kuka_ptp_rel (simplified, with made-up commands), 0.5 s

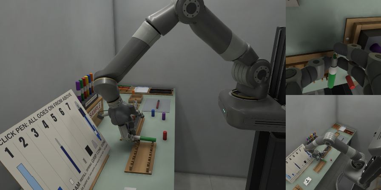R joints -23 45 -6 92 -26 75 92, 545 117 49, -30 -25 -92, 0 -96 26, 8, tips 0 -15 174, 30 8 175, 0 16 178, -30 118 162. Torso joints 777. Base. Camera 365 950 522, 15 -94 -32, -99 -15 -1

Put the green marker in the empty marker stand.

PTP_REL {A1 2.79, A2 -13.31, A3 0.26, A4 0.29, A5 -2.17, A6 5.89, A7 -12.84}
GRIP(0.0)
SET_thumb({thumb_x 0.0, thumb_y 1.1, thumb_z -0.4})
SET_index({index_x 0.0, index_y -1.5, index_z 0.1})
SET_middle({middle_x 0.0, middle_y -5.3, middle_z -1.9})
SET_ring({ring_x 0.0, ring_y -12.0, ring_z 8.2})
